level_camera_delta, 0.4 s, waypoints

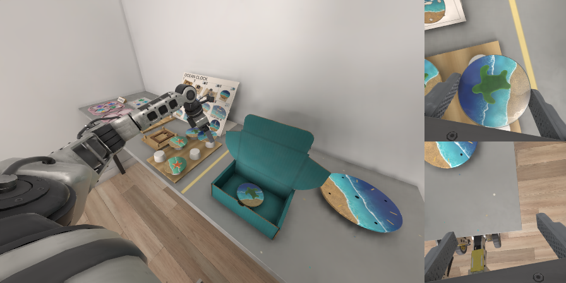R 417 184 1, 9 99 15, 83 0 -55, 104. L -24 354 539, 33 93 17, 42 1 -91, 88. Base. Camera 451, 0 59 81, 100 0 0

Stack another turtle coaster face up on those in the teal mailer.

R500500500 L492495386499480499482 B500500500
